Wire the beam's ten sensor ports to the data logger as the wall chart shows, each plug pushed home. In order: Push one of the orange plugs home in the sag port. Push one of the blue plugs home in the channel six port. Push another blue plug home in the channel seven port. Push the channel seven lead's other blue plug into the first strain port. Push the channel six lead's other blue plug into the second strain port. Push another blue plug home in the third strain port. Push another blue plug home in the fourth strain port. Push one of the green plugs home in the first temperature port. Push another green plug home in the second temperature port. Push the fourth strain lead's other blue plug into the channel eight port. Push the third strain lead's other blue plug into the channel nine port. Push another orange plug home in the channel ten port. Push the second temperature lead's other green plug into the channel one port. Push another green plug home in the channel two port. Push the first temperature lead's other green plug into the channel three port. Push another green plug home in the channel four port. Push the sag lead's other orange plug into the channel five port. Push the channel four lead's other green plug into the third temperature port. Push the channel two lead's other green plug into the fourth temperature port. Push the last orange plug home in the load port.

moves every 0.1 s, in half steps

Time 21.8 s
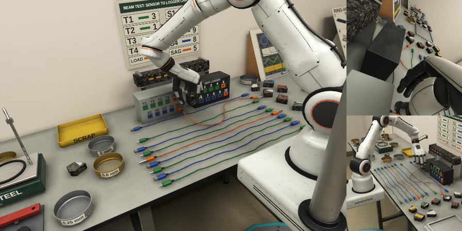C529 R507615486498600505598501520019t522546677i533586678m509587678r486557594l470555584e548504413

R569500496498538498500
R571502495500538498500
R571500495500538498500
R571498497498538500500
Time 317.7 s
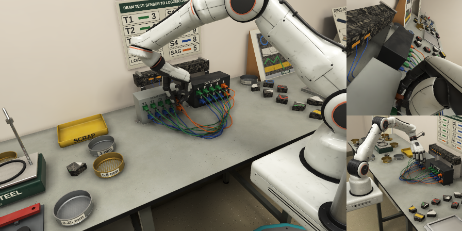C529 R494612485497600505593501536007t522552675i534581678m508579677r486558589l470556580e548511410

R490494502r500500496
R490496508t503526490i496482493m499486493r500501496l501501497
R489496515i496481493r500501496l500501497
R487496517500498502500
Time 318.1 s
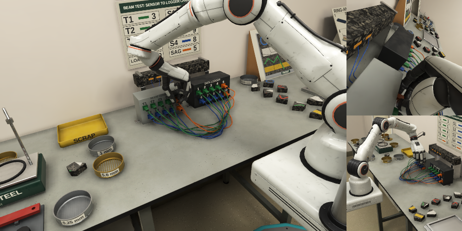C529 R493612486498600504594500535006t521554675i534583679m508580678r486558584l470558576e546513411

R488496519m500485493r499501496l500501497
R489496515
hold
Rr500502498l500501499
hold
Ri497481493
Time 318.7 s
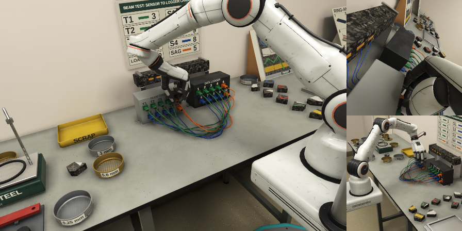C529 R493612487498600504594500535006t521554675i534583679m508580678r486560580l469559573e546514412

R497496505t503515495i498489496m500493496r500499502l501499502
R500496502t501496500i499503498m501507499r500496505l502496505
R502498502t500484502i500512500m501511500r500498508l501497510
Rt500481502i500511500m500513500r500499506
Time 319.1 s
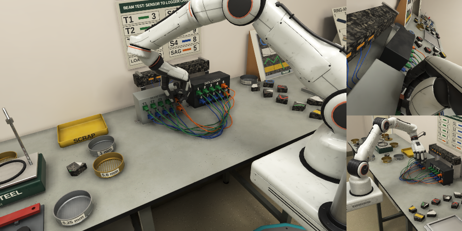C529 R493612487498600504593501536014t521552675i534587678m509586677r486557586l470556578e546513412

R504496499t500479502i500513500m500513501r500500504l500500505
R502496498t501479502i500509499m500507500r500500503l500500503
R500490498t501479502i500504499r500500503
R499482496t501479503i500499500r500500503
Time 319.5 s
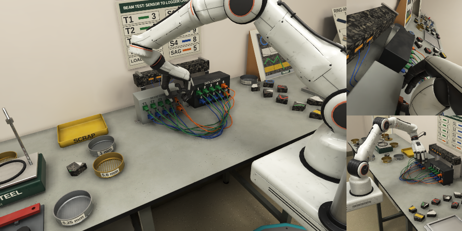C529 R494611487498600504593501536034t521544674i534600678m509598678r486558591l469556584e547512412

R498464488t501478503i500497500r500500503
R499452476t500482502
R497448449
R496450425t499507500
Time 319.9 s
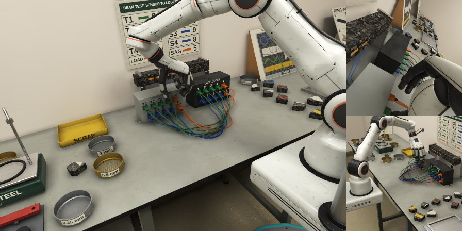C529 R493602481497600505593501536055t522522677i534598678m509598678r486557594l470556585e550507407

R493456411t500513499
R492460406t500512499
R490464406
R492468414
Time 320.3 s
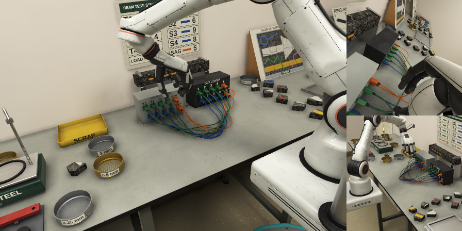C529 R491593462497600506593501536042t522535676i534598678m509598678r486557594l470556585e554500397

R494474434
R497482456
R499490478
hold
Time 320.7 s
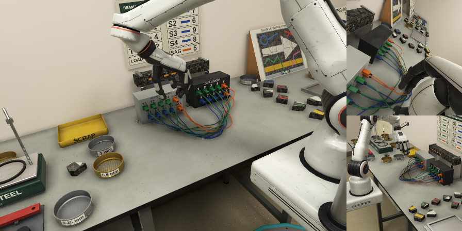C529 R490589451497600505593501536041t522535676i534598678m509598678r486557594l470556585e556498393

hold
hold
hold
hold
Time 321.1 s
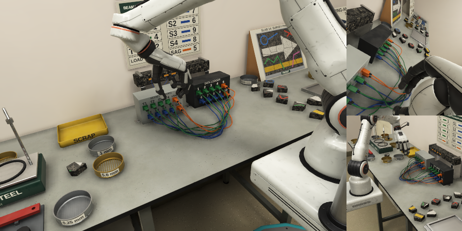C529 R490590451497600505593501536041t522535676i534598678m509598678r486557594l470556585e556498393

hold
hold
hold
hold
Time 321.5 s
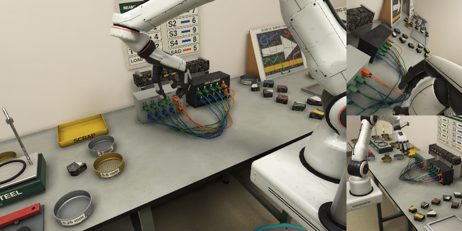C529 R490590451497600504593501536041t522535676i534598678m509598678r486557594l470556585e556498393

hold
hold
hold
hold
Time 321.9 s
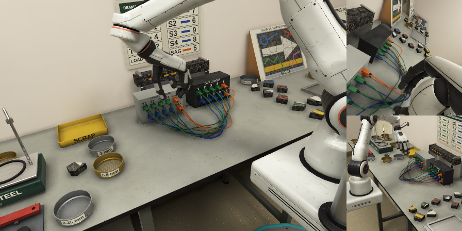C529 R490590451497600504593501536041t522535676i534598678m509598678r486557594l470556585e556498393

done
